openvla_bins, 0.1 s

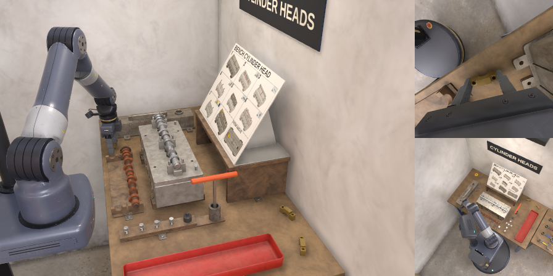R -387 35 1572, 1 87 49, -1 -49 87, 56. Base. Camera 793, -1 -87 -49

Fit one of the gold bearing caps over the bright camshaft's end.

128 126 127 128 128 128 104 128 128 128
